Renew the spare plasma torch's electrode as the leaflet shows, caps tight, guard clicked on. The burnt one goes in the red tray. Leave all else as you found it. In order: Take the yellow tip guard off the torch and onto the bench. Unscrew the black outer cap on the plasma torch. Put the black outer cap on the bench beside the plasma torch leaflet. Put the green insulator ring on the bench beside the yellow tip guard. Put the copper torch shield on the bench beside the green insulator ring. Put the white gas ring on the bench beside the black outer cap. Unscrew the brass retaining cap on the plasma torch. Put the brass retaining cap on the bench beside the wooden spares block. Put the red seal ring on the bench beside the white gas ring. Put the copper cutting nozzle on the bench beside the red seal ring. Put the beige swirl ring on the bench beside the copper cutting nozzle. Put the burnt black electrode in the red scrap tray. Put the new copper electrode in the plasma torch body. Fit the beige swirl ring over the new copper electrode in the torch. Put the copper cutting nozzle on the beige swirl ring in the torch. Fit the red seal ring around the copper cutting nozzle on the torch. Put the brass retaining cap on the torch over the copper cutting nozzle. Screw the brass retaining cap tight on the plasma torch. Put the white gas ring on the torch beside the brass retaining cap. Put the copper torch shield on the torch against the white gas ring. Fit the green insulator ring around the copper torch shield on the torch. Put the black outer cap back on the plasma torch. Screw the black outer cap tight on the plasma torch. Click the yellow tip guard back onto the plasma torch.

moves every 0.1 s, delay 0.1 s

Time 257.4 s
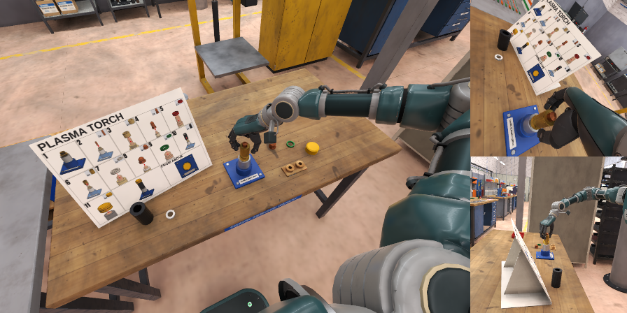C553 R508630357501600500404501529040t515519625i524574625m507575625r490540566l479539560e596553310 E476553

R499499498500463500500
R499499498499456500500
R499499498499450501500e468507525
R498499498500446501500
R499499499500444500500
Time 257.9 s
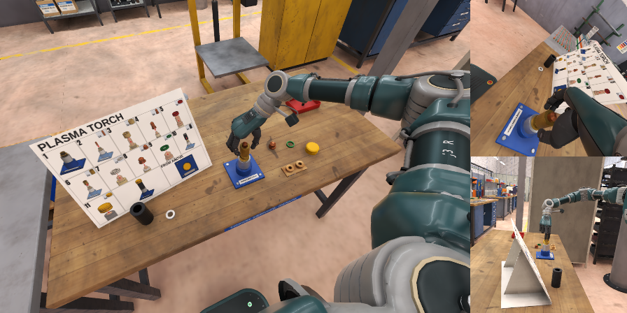C553 R508630357499600500415500447040t515519625i524574625m507575625r490540566l479539560e583556320 E476553

R499499498500444499500e454505525
R499499498500444499500
R500499499500444499500e453498519
R500499499500443498500
R500499499501443498500
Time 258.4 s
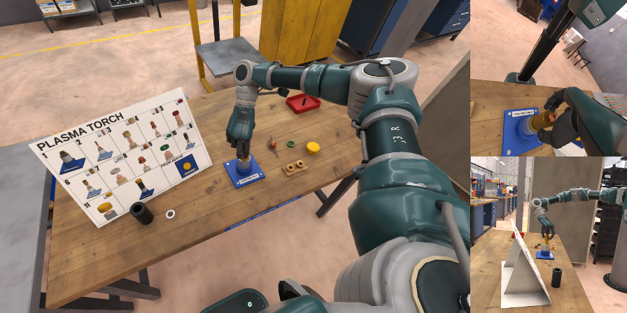C553 R508630356499600500489499401040t515519625i524574625m507575625r490540566l479539560e565557329 E476553

R500500499501449498500e473496506
R501499499501468499500
hold
R501500499500498499500
hold
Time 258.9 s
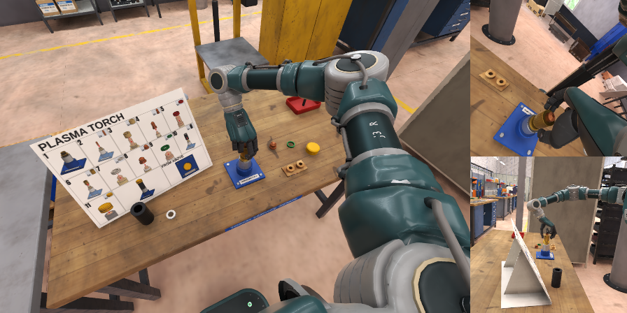C553 R508630357499600500546500411040t515519625i524574625m507575625r490540566l479539560e554556332 E476553

hold
Rt500504500i500497500m500497500
Rt500506500i500496500m500495500
Ri500496500m500495500
Rt500505500i500496500m500495500
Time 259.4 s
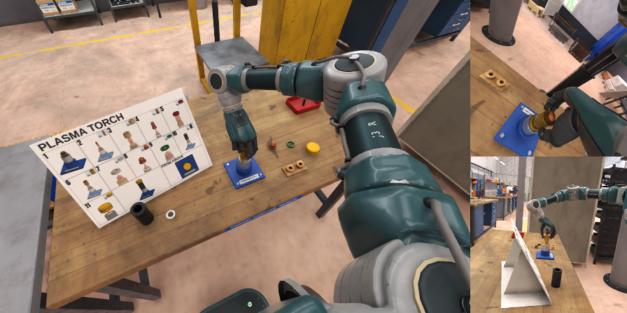C553 R508630356500600500546500411032t515524625i524570625m507570625r490540566l479539560e554556332 E476553

Rt500500499i500496500m500495500
Ri500496500m500495500
Ri500496500m500498500
Rt500507499i500499500m500499499l500500499
Rt501514498i499497499m500496498r500500498l500500498
Rt502519496i499494498m499493497r500500497l501500497
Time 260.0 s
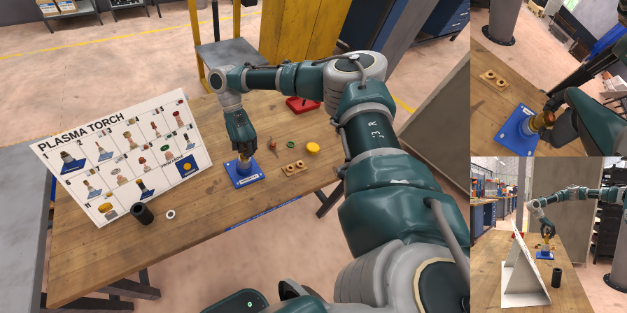C553 R508630357500600500546500411027t515524624i524567626m507567625r490540566l479539559e554556332 E476553

R500499498500502500500t501512497i499495498m499495498
R500499498500508500500t501511498r500500497l501501497
R500500498501518500500m500495498r500500497
R500500498501534500500l500500498e516504496
R500500498500547500500r500500497l500500498
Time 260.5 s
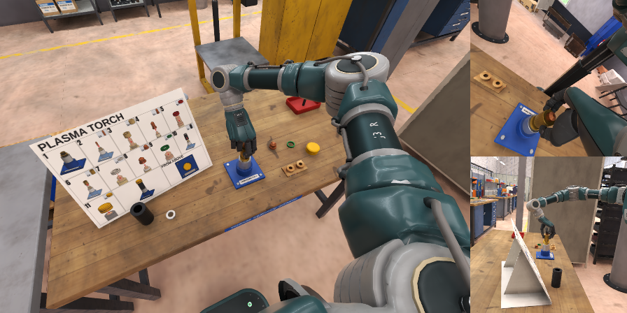C553 R508630357500600501529501404025t514526624i524567625m506566625r491540561l479540555e558557331 E476553

R500500498500553500500t502513497l500500498e532503490
R500500498500554501500t502515496i499494499m500494498r500501497l500501498
R500500498500554501500t503517496i499493499m500493498l500501498
R500500498500554501500e544499479
R500500498500554500500i499493498r499501499l500501499
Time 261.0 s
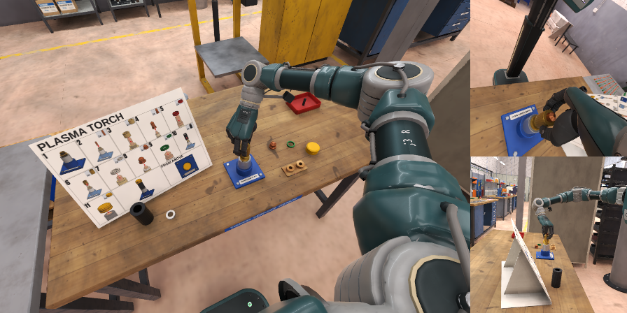C553 R508630357500600500440500420025t513526624i523566625m506566625r491540558l479540552e577557324 E476553

R500500498501554500500r499501499l500501499
R500500498501554500500e537494474
R499500498501552501500e531489477
R499500498501544501500t504515496r500502499
R499500498501536501500
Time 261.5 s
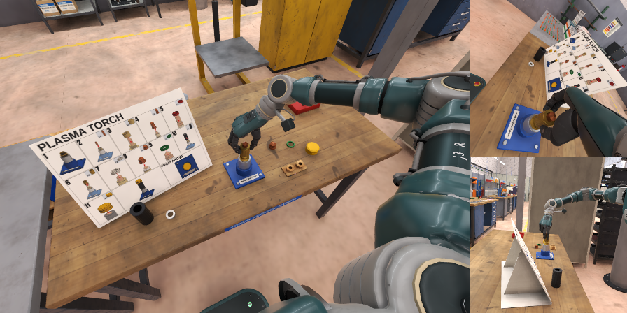C553 R508630357501600500400501492025t514527624i524567625m506566625r490541557l478541551e591554314 E476553

R499500498501532500500e509490491
R499500497501531500500
R499500497500530500500e507500494
R499500498500530500500
R499500498501531500500
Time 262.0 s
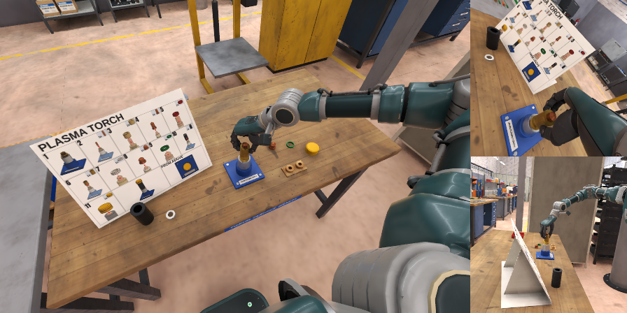C553 R508630357500600500413500549025t514527624i524567625m506566625r490543556l478542551e596551309 E476553

R499500498501534500500
R499500498501538500500
R498500498501542500500
R498500499501548499500e475505522
R498499499501552499500
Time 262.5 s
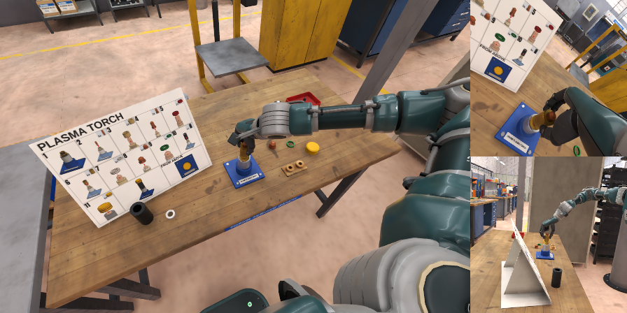C553 R508630357499600500459500591025t514527624i524567625m506566625r490543556l478542551e594554312 E476553

R498499499501553499500e459505529
R498499499501554500500
R498499499501554499500e455507525
R499499499500544499500
R499498499500524499500
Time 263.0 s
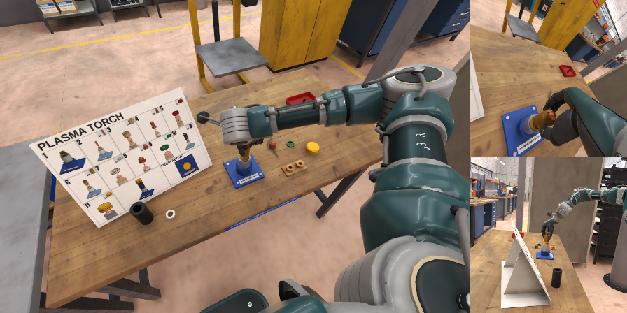C553 R508629357499600500557500582025t514527624i524567625m506566625r490543556l478542551e571557327 E476553

Rt505515496i499492498
hold
hold
R498499499t502509498i499496499m500496499
R498499499500499500500t499501500i500499500m500499500
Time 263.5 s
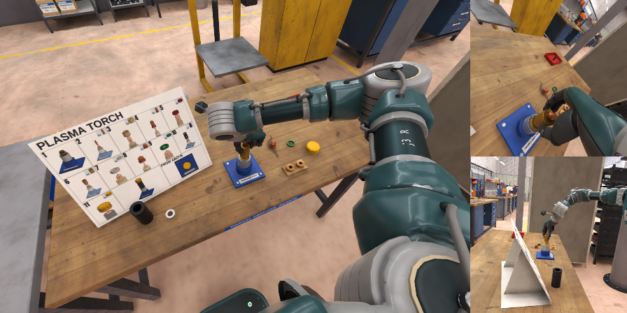C553 R508629357500600500567500574025t515527624i524567625m506566625r490543556l478542551e570558327 E476553

R499499499500496500500t499499500i500501500m500501500
R499499499500492500500t500498500i500501500m500502500
R499500499500479500500t500498500i500502500m500502500
R500500499500466500500t500498500i500503500m500503500e526492487
R501500498500454500500t500495500i500505500m500506499r500499502l500499502
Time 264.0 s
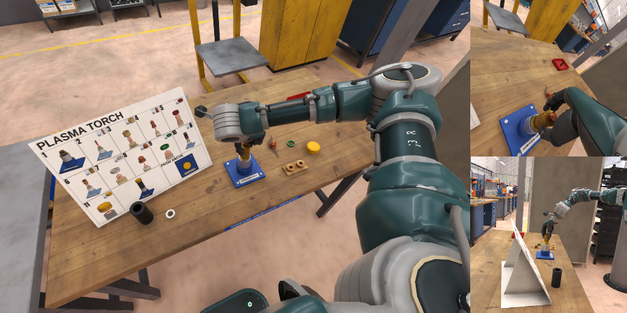C553 R508629357500600500550500587030t515524625i524569625m506569626r490543556l478542551e573557326 E476553

R500499498500447500500r500499504l500498505
R500500498500444500500m500503500r500497505l500499504
R500499499501445500500i500501500r500498506e537493472
R500499498501451500500r500500504l500500502
R499500498500457501500r500501504
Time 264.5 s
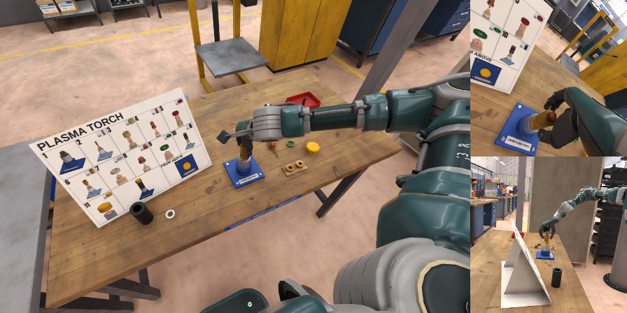C553 R508630357501600500453500589040t515519624i524574625m506574625r490540563l478540556e594553312 E476553

R499500499499461501500r500500502
R500499499499465501500r500500502l501500502
R500498500500469501500r500499501
R500499499500471500500e497494502
R500500499500470500500l500500501
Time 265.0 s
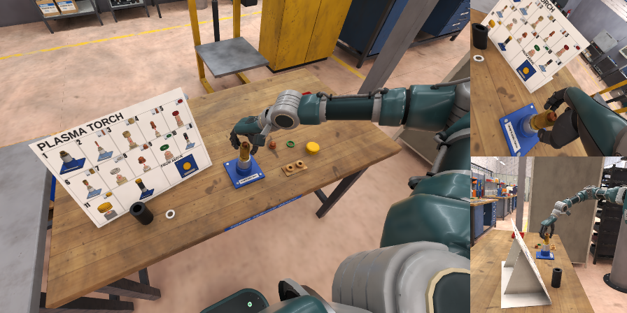C553 R508630357500600500414500551040t515519624i524574625m506574625r490540566l479540558e597551309 E476553

R499499499500469500500l500499501
R499500498500467500500
R499499498500465500500
R499499498500459500500
R499499498500452500500
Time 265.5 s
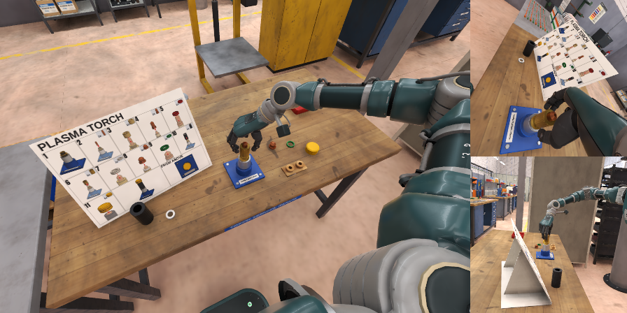C553 R508630357501600500400501495040t515519624i524574625m506574625r490540566l479539559e593553313 E476553

R498499498499447500500e466508524
R499500498499445500500
R499499498500444500500e453504527
R500499498500443499500
R500499499500443499500
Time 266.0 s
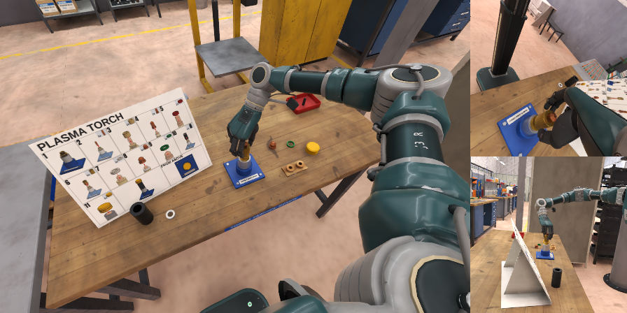C553 R508630356499600500455500411040t515519624i524574625m506574625r490540566l479539559e571558326 E476553

R500501498500444498500e456500516
R500500499500444499500
R500498499501445499500e468495509
R501498499501462498500
R501499499501483498500
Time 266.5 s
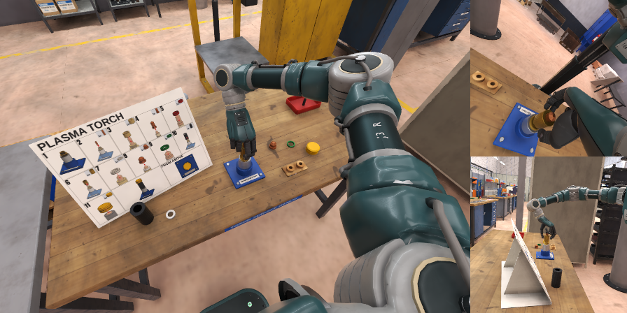C553 R508630356499600500543500409040t515519624i524574625m506574625r490540566l479539559e555555332 E476553

R501500500
hold
Rt500502500i500499500m500498500
Rt500506500i500495500m500495500
hold
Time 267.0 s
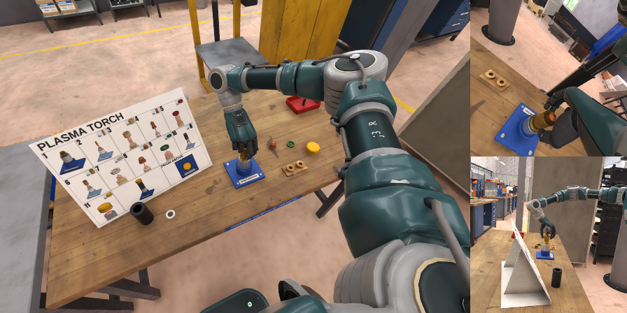C553 R508630357500600500545500411038t515520624i524573625m506573625r490540566l479539559e554556332 E476553

Rt500505500i500495500m500495500
Rt501500500i500495500m500495500
Rt500499500i500495500m500495500
Ri500495500m500495500
Rt500507499i499499500m500498499
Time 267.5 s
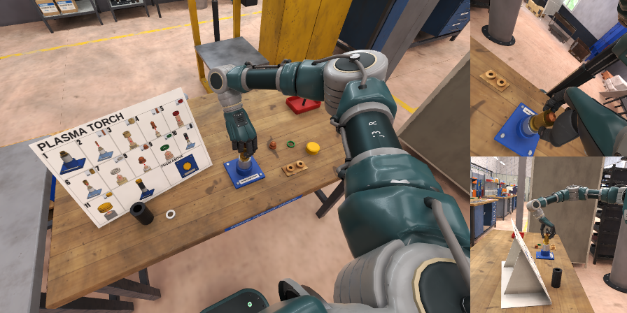C553 R508630356500600500546500411028t515523625i524566626m506566626r490540566l479539559e554555332 E476553

Rt501514497i499496498m500496497r500501498l500501498
Rt502519495i499493497m500493496r500500497l501500497
Rr500500497l501501497
R500499498500506500500i499491498m500491497r500500497l501501498
R500499498500515500500r500500497l500500498
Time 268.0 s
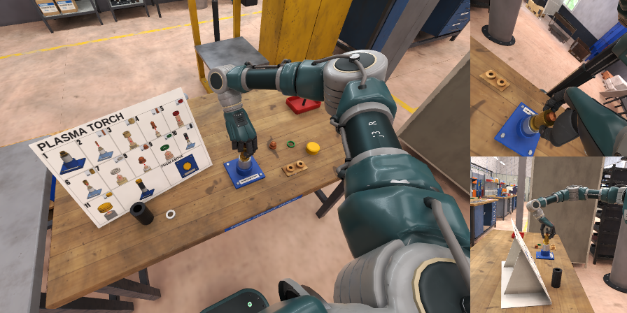C553 R508630357500600500543500410025t515526624i524566625m506566625r490540563l479540556e555556332 E476553

R500499498500529500500r500500497l500500498e512503497
R500500498501543500500
R500500498501551500500t502517496r500500497l500501498e529502492
R500500498500554501500
R500500498500554501500
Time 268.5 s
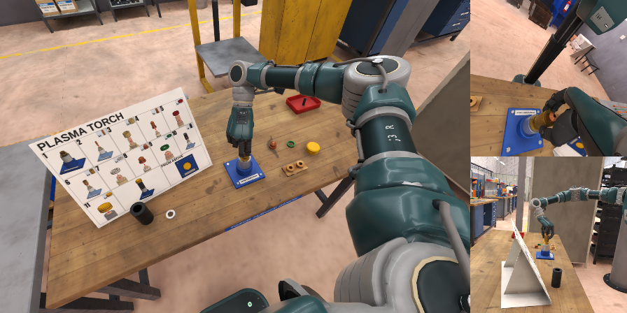C553 R508630356501600500481501402025t514526624i524565625m506565625r490540559l479540553e563557329 E476553

R500500498500554501500r500501498l500501498e544500480
R500500498501554500500
R500500498501554500500
R500500498501554501500t504517496r499502499e539493474
R500500498501553501500
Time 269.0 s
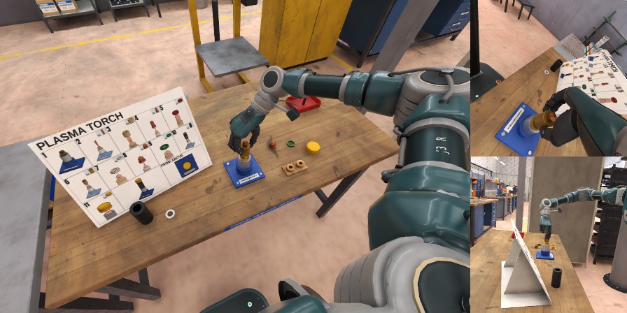C553 R508629357501600500405501469025t514526624i524565625m506565625r490541556l478542551e588555317 E476553

R500500498501547501500
R500500498501538500500
R500500498500533500500e508487491
R500500498500531500500
R500500497501530500500e507500494
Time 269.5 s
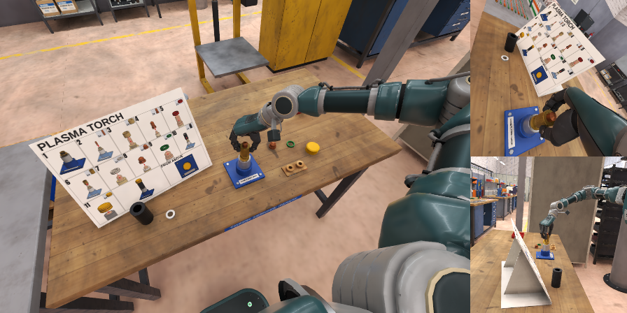C553 R508630357500600499405500532025t515526624i524566625m506566625r490542556l478542551e595551311 E476553

R500500497501530500500
R500500497501530500500
R499500497501533499500
R499500498501537499500
R499500498501541500500e486505513
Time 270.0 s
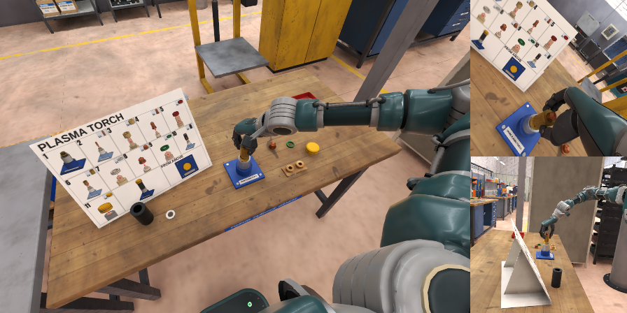C553 R508630357500600500442500582025t515526624i524566625m506566625r490542556l478542551e596554310 E476553

R499500498501546500500
R499499498501551499500
R498499498501553499500e463507528
R498499499501554499500
R499499499500554499500e454506526
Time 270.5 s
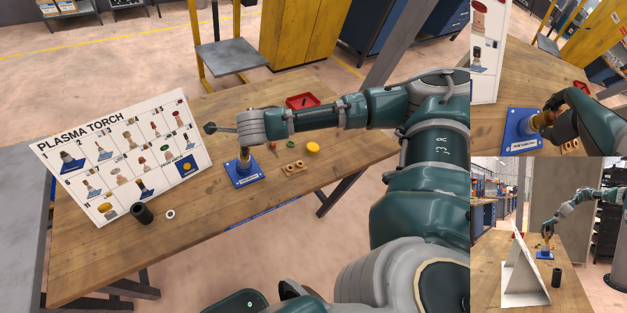C553 R508630357499600500527500596025t515526624i524566625m506566625r490542556l478542551e580557322 E476553

R499499498500549499500
R498498498501530499500
hold
R499499498500502499500
hold
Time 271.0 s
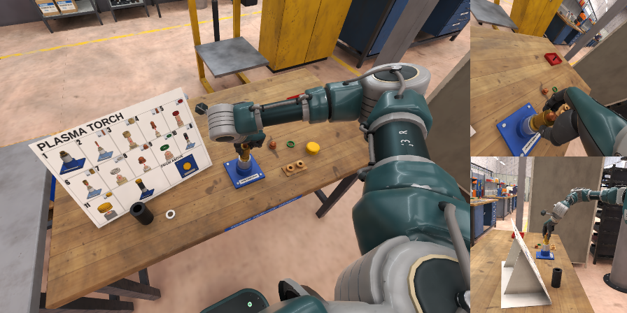C553 R508630356500600500567500574025t515526624i524566625m506566625r490542556l478542551e570558327 E476553

hold
R499499499500499500500t502512497i499494498m500494498
R499499499500498500500t501503499i500498499m500498499
R499499499500496500500t500499500i500501500m500501500
R499499499500492500500t500499500i500501500m500501500
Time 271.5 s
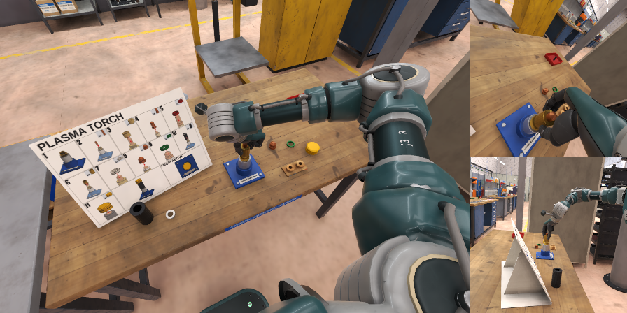C553 R508630357500600500565500576027t515525624i524567625m506567625r490542556l478542551e570558327 E476553

R499499499500480500500t500498500i500502500m500502500
R499500499500466500500t500498500i500502500m500502500e528493487
R500500498500454500500t500494500i500506500m500506500r500499502l500499501
R501499498500447500500t500495500m500506500r500499504e543490474
R501499498500444500500t500497500l501498505
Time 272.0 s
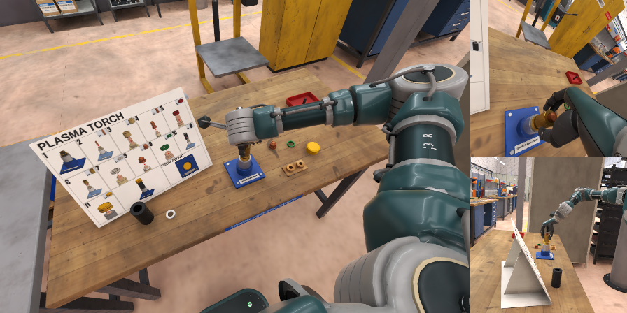C553 R508630357501600499508501600038t515520624i524573625m506573625r490541558l478541552e584555320 E476553

R500499499500445501500i499502500r500499506l501499504
R499500499500451501500r500499505
R500500499500457501500r500499505l500500502
R500500498500461500500r500500502
R500499499500465501500r500500502l500500502
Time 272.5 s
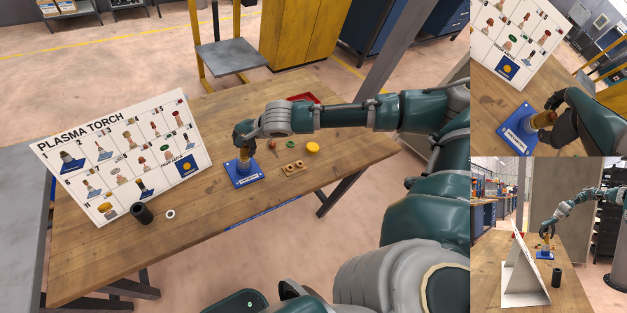C553 R508630356501600500431501572040t515519624i523574625m506575625r490540565l478540557e596553310 E476553

R499499499500469501500
R500499500500471501500l500500502
R499499499500470500500
R500499499500469500500
R499499498500467500500
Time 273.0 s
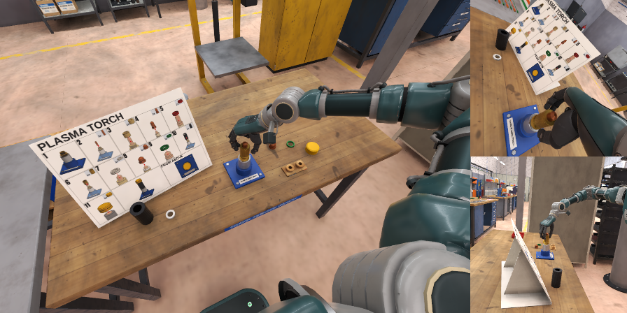C553 R508630357501600500403501526040t515519624i523574625m506575625r490540566l478540559e595552311 E476553

R499499498500466500500e487505513
R498499498500459500500
R498499498500452500500
R499500498499447500500e466508524
R499500498499444500500
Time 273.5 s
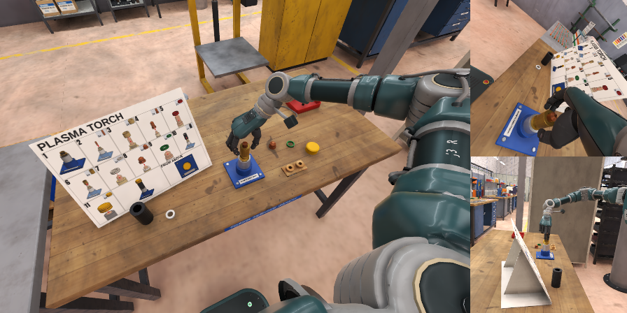C553 R508630357500600500412500452040t515519624i523574625m506575625r490540566l478540559e584555319 E476553

R499499499500443500500e455504525
R499499498500444500500
R500499498500444499500e454500519
R500499498500444498500
R500499499501444498500e459496513
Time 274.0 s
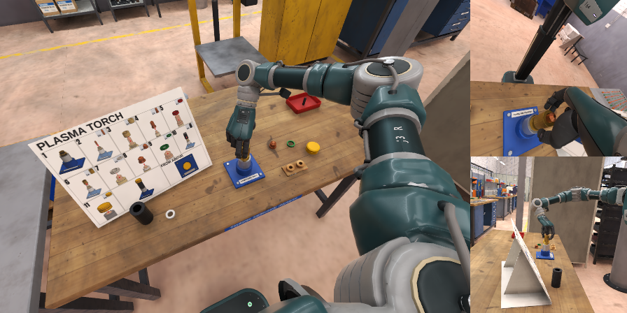C553 R508630356499600500493500400040t515519624i523574625m506575625r490540566l478540559e562556330 E476553

R501500499501445498500
R501499500501461499500
R501500499500483499500
hold
hold
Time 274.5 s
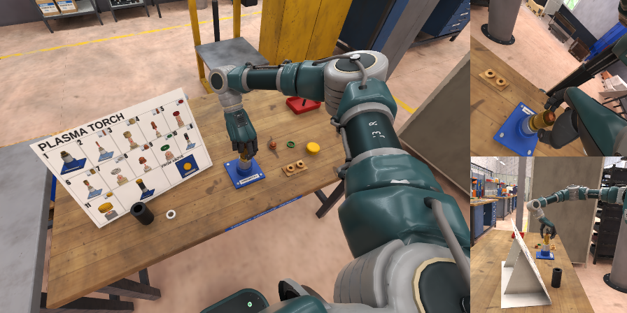C553 R508630356499600499545500411040t515519624i523574625m506575625r490540566l478540559e554556332 E476553

R499499499501500499500t500502500i500499500m500498500
R499499499t500505500i500495500m500495500
Rt500505500m500495500
Rt500505500i500495500m500495500
Rt500504500i500495500m500495500
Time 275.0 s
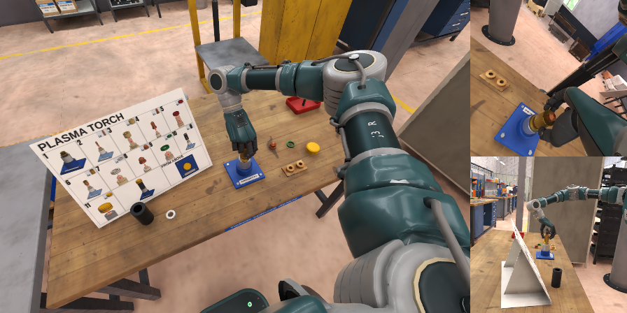C553 R508630357500600500545500411032t515523624i523570625m506570625r490540566l478540559e554556332 E476553

Rt500499500i500495500m500495500
Rt500499500i500495500m500495500
Rt500504499i500499499m500499499
Rt501512498i500497499m500497498r500500498l501500499
Rt502519495i499494498m500494497r500500497l501500497
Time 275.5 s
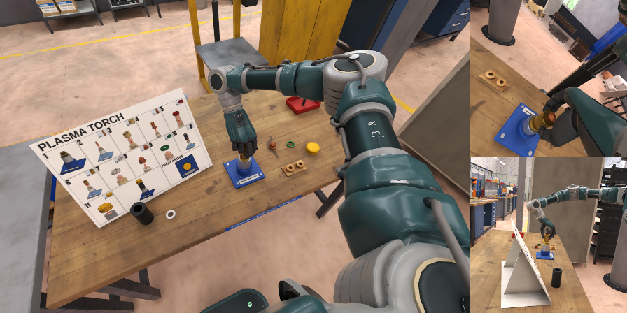C553 R508630357500600500545500411028t515524624i524566625m506566626r490540566l478540559e554556332 E476553

Rt502519495i499492498m500492497
R500499498500506500500i499491498m500491497r500500497
R500499498500514500500r500500497l501501498
R500500498500529500500l501501498e513502496
R500500498501543500500r500500497l500501498
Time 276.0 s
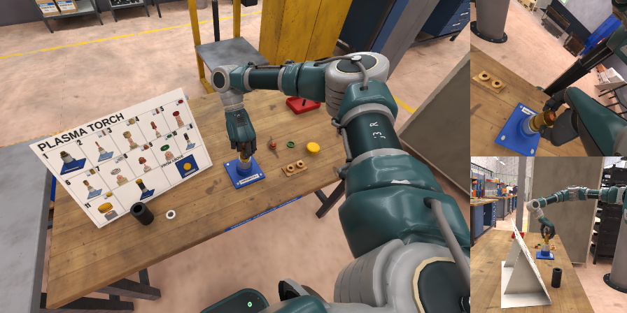C553 R508630357500600500526500403025t515526624i524566625m507566625r490540561l479540555e557556331 E476553

R500500498501552500500e531503491
R500500498500554501500r500501497l500500498
R500500498500554501500e541502484
R500500498500554501500r500501498l500501498
R500500498501554500500e544496477
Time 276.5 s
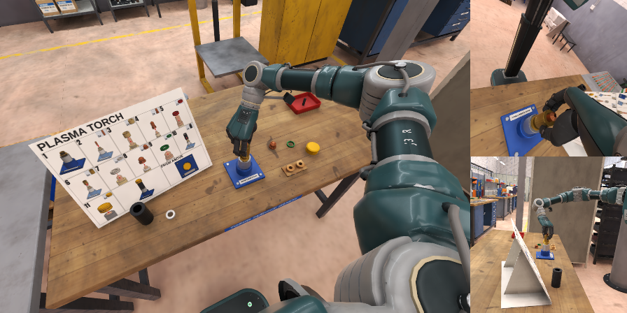C553 R508630357500600500445500416025t514526624i524566625m507566625r490541558l479541553e571557326 E476553

R500500498501554500500t504517495r500501498
R500500498501554501500
R500500498501553501500e534492476
R500500498501546501500r499502499l500500499
R500500498501538500500
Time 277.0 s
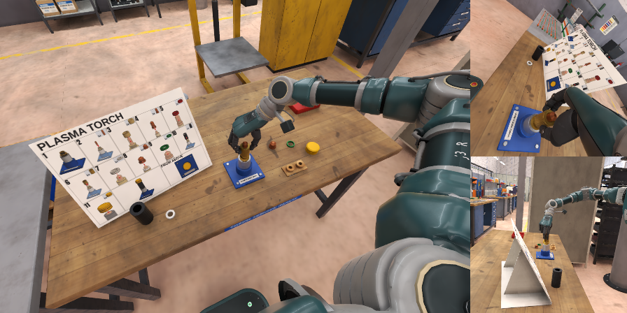C553 R508630357500600500400500502025t515526624i524566625m507566625r490542556l478542551e593553313 E476553

R500500498500533500500e509488491
R499500498500531500500
R499500497501530500500e505498495
R499500497501529500500
R499500497501529500500
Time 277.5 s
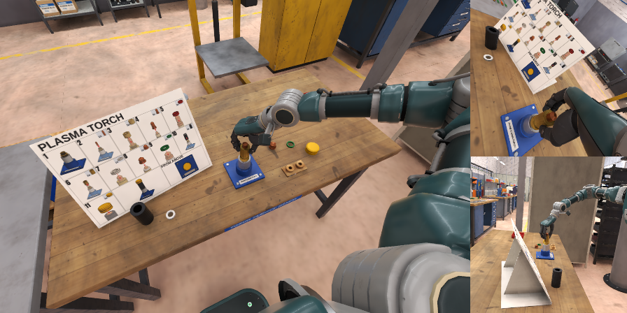C553 R508630357500600500416500555025t515527624i524566625m507566625r489543555l478542551e596550309 E476553

R499500498501531499500
R499500498501536499500
R499500498501540500500
R499500498501545500500
R499499498500550500500e470505524
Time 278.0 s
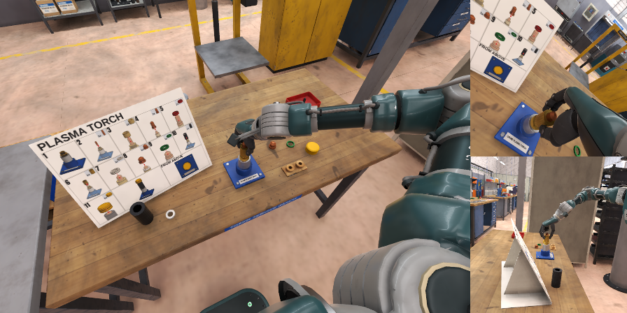C553 R508630357499600500467500595025t515527624i524566625m507566625r489543555l478542551e593554313 E476553

R498499499500553500500
R498499499501553499500t504517496i498491497e456505529
R499499498501554499500
R499499498500552499500
R498499498500535499500e472506513
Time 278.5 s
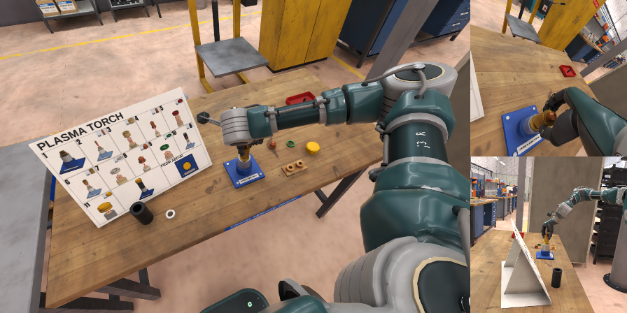C553 R508630357499600500557500582025t516526624i524566625m507566625r489543555l478542551e573557326 E476553

hold
hold
R499499499500500499500
hold
Rt502514496i498493498m499493497
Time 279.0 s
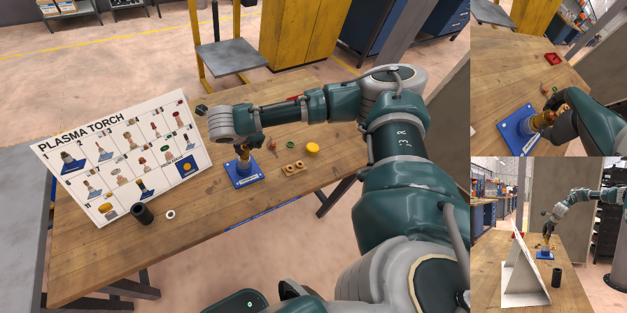C553 R508631357500600500567500574025t516526624i524566625m507566625r489543555l478542551e569559327 E476553

Rt501505499i499497499m500497499
R499499499500499500500t500499500i500501500m500501500
R499499499500496500500
R499499499500493500500t501498500i500502500m500502500
R500500498500481500500t501498500i500502500m500502500
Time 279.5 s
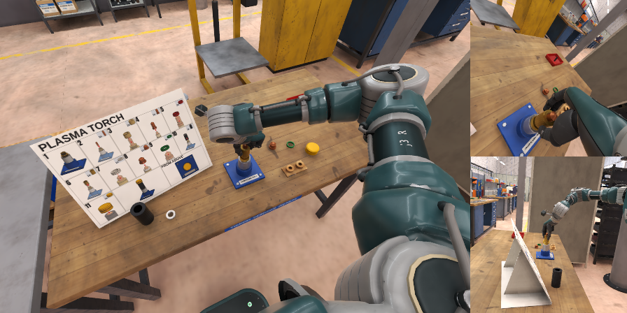C553 R508631357500600500563500578029t516524624i524568625m506568626r489543555l478542551e570558327 E476553

R500500498500467500500t500495500i500505500m500506500r500499501l500500501
R500500498500455500500t499495500i500505500m500507500r500498504l501498504e537491481
R500499499500448500500m500504500l500499503
R500499499500444500500i500502500r500498506l500499504
R500499498500444500500r500500504l500500502
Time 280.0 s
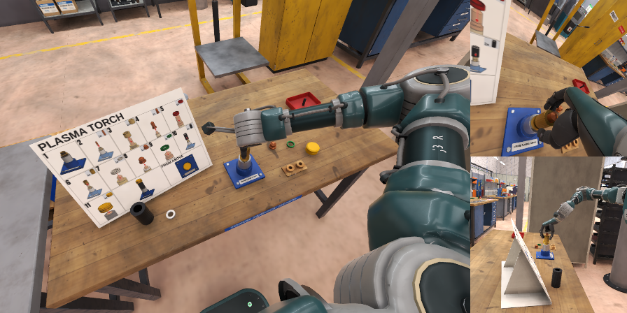C553 R508631357500600500500500600040t515519624i524574625m506575626r490541559l478540554e583555320 E476553

R500500498500450500500r500500503e529493477
R500499499500457501500r500500502l501500502
R499500499500461501500r500500502
R499500499500465501500r500500502
R500499499500469501500r500500502l500500502
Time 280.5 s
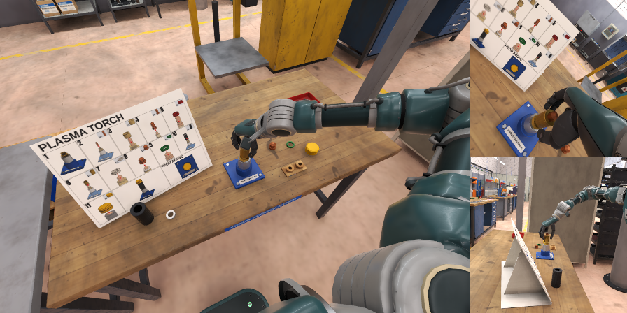C553 R508631356501600500423501564040t515519624i524574625m506575626r490541564l478540557e596552310 E476553

R500499500500471500500
R500499499500471500500
R499499499500469500500l501499501
R499499498500468500500
R499499498500467500500
